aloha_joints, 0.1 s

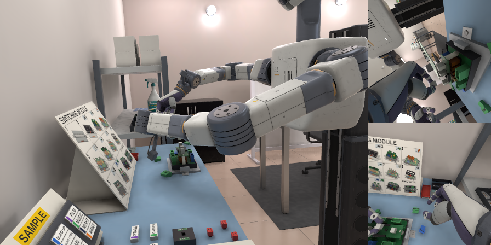R joints 112 84 -115 123 -111 43 -106, 515 -298 164, 13 49 -86, 97 -26 0, 10, tips 15 29 124, 15 65 126, 6 44 75, -10 40 66, -22 39 60. L joints 70 11 -79 68 -40 78 11, 471 -151 119, -6 -94 -34, 99 -9 8, 0, tips 16 -37 124, 17 -59 125, 6 -45 63, -10 -43 56, -22 -42 51. Torso joints 636. Base. Camera 560 860 351, -11 -98 -18, -99 12 -6
[1.219, 0.189, -1.385, 1.184, -0.690, 1.355, 0.197, 0.00, 0.016, -0.037, 0.124, 0.017, -0.059, 0.125, 0.006, -0.045, 0.063, -0.010, -0.043, 0.056, -0.022, -0.042, 0.051, 1.950, 1.466, -2.010, 2.147, -1.941, 0.750, -1.854, 0.11, 0.015, 0.029, 0.124, 0.015, 0.065, 0.126, 0.006, 0.044, 0.075, -0.010, 0.040, 0.066, -0.022, 0.039, 0.060, 0.636, 0.000, 0.000, 0.000]

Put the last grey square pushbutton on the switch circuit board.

[1.135, 0.220, -1.372, 1.210, -0.665, 1.286, 0.191, 0.00, 0.017, -0.049, 0.119, 0.018, -0.046, 0.121, 0.006, -0.045, 0.063, -0.011, -0.042, 0.057, -0.021, -0.042, 0.051, 1.949, 1.466, -2.010, 2.147, -1.943, 0.749, -1.854, 0.11, 0.016, 0.029, 0.124, 0.015, 0.065, 0.126, 0.006, 0.043, 0.074, -0.010, 0.040, 0.066, -0.021, 0.040, 0.059, 0.636, 0.000, 0.000, 0.000]
